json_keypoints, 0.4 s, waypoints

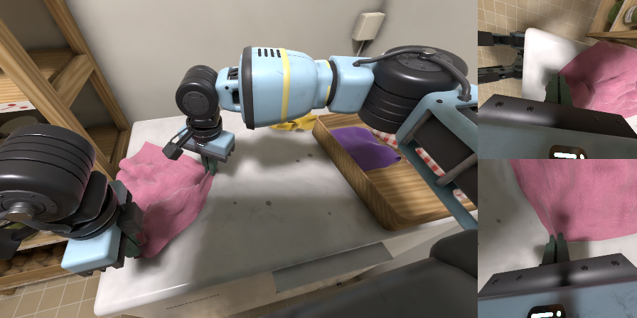R 525 -34 13, 0 2 -100, 62 78 2, 2. L 367 128 39, -1 1 -100, 100 -1 -1, 2. Base. Camera 211 -21 392, 65 -18 -74, -26 -96 0
{"right": {"points": [524.8, -36.1, 133.3, 518.1, -42.5, 13.2, 531.9, -25.2, 13.5]}, "left": {"points": [367.5, 127.7, 158.8, 377.6, 128.3, 38.8, 355.6, 128.5, 38.9]}, "base": [0.0, 0.0, 0.000]}

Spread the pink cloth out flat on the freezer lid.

{"right": {"points": [513.8, -58.7, 163.8, 513.4, -63.4, 43.5, 527.7, -49.5, 44.6]}, "left": {"points": [372.5, 121.5, 186.6, 389.5, 122.0, 67.3, 369.5, 122.2, 66.2]}, "base": [0.0, -0.1, 0.000]}
